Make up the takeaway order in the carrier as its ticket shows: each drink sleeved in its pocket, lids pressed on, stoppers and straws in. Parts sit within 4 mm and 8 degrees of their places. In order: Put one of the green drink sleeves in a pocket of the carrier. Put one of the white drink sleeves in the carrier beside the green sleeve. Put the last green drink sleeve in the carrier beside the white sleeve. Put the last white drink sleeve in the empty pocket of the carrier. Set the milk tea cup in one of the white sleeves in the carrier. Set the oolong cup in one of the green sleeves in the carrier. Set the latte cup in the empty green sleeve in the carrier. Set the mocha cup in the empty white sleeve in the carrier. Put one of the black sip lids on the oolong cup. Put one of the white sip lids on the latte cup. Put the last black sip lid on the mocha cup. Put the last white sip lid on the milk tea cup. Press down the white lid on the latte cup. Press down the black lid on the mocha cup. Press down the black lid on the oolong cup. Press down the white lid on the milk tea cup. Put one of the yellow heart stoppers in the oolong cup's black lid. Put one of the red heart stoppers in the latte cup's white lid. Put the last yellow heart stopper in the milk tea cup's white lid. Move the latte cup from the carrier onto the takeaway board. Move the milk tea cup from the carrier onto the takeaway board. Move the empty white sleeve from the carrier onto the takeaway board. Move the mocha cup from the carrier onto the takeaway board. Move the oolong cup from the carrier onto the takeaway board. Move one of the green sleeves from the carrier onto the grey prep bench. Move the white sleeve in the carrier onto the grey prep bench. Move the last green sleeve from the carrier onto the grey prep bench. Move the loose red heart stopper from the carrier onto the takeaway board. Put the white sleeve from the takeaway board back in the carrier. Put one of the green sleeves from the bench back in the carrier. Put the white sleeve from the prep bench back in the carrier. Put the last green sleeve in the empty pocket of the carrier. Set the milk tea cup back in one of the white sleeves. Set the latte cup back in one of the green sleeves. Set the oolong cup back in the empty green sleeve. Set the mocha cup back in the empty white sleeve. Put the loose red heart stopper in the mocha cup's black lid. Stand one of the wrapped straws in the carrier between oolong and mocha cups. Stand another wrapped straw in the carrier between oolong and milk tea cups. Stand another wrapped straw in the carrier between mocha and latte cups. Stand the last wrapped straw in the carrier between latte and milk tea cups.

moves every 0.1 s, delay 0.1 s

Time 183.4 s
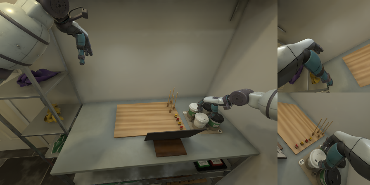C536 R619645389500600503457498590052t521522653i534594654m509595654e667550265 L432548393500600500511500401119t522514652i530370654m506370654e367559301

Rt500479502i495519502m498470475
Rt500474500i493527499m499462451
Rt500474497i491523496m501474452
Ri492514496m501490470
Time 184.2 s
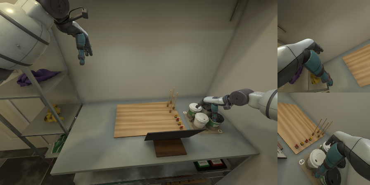C536 R619645390500600503457498590085t521486652i522629653m508554595e667550265 L432548393500600500511500401119t522514652i530370654m506370654e367559301

R499500500t500508502i500497501
R497497500500501500500t500512502i500494502
R495497501500502500500t500514501i500491502
R493498501500503500500t500511500i500489501
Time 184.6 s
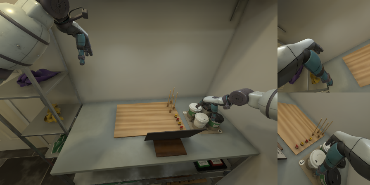C536 R618644390500600503458498591074t521495654i522625654m508554593e667550265 L432548393500600500511500401119t522514652i530370654m506370654e367559301

R491501500500504500500t500509500i500489500
R491503501500504500500t500509500i500490500
R489505501500505500500t500510500i500491500
R486507501500506500500t500511500i500490500e497498509
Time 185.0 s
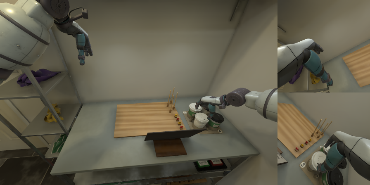C536 R615645390500600503464498593054t521508654i522611655m508554593e666550266 L432548393500600500511500401119t522514652i530370654m506370654e367559301

R484509501500507500500t500510500i500490500
R483510502500507500500t500509500i500490500
R482511501500507500500t500508500i500490500
R482512501500508499500t500508500i500490500
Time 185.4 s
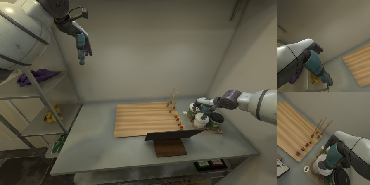C536 R608648390500600503474498596036t521520654i522598655m508554593e665550270 L432547393500600500511500401119t522514652i530370654m506370654e367559301

R482512501500508499500t500509500i501489500
R481512501500508500500t500510500i501489500
R481512502500508500500t500510500i501493500
R482512502501508500500t500504500i501493500
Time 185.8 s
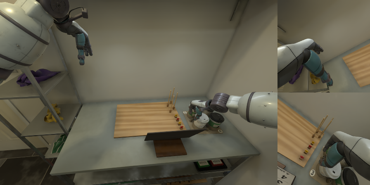C536 R599654391501600502486498599019t521531654i523585655m508554593e662552276 L432547393500600500511500401119t522514652i530370654m506370654e367559301

R482511501501508500500t500504500i500495500
R482512501500508499500t500503499i500495499
R482512502500508499500t501513497i502487497m500500497e489504519
R482513501500508500500t500501500i500499500m500501500
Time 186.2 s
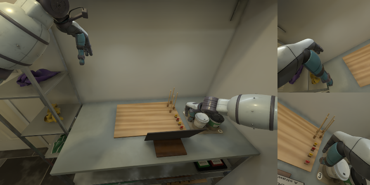C536 R591659392502600503498497600010t522536653i523578655m508554593e659555282 L432547393500600500511500401119t522514652i530370654m506370654e367559301

R483513501500507500500t500499501m500500501
R485514500500506499500i499506501
R488512501500505499500
R491511501500504500500
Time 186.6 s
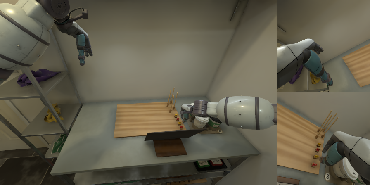C536 R584665392502600502509497600008t522537654i523578655m508554593e654558290 L432548393500600500511500401119t522514652i530370654m506370654e367559301

R494510500500503500500
R496509500
R498507500500501500500
R500505500
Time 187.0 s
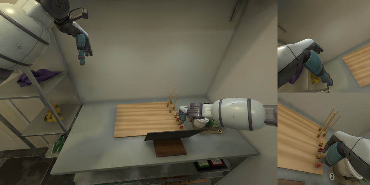C536 R582669393502600502512498599009t522537654i523578655m508554593e652560293 L432548393500600500511500401119t522514652i530370654m506370654e367559301

R500504500
hold
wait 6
R500499500
hold
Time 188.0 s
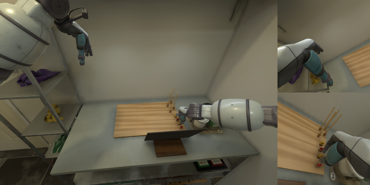C536 R582670393502600502513498599009t522537654i523578655m508554593e651561294 L432548393500600500511500401119t522514652i530370654m506370654e367559301

hold
hold
R500504501t500506499i500498500
R501507502501500500500t500508499i501496500
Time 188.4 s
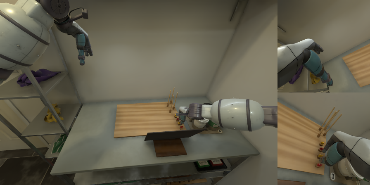C536 R582670393502600502513498599009t522537654i523578655m508554593e651561294 L432548393500600500511500401119t522514652i530370654m506370654e367559301

R501508503
R500508503i500496500
R500508501t500503500i500496500e497501504
R500507500i500496500e498500503
